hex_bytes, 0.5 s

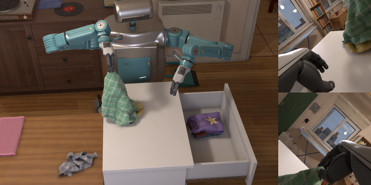R -153 1105 1473, 8 88 -47, 14 -48 -87, 0, tips 15 32 123, 21 45 124, 4 44 124. L 159 1280 1524, -19 98 0, 32 7 94, 36, tips 15 -22 124, 21 -72 125, 4 -72 125. Base. Camera 1600, -1 65 76, 100 2 0

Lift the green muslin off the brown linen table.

5CC70194E89485675CFFF8008008008008008008008008008497B38457D87838BAA02800800800800800800800800800800800800
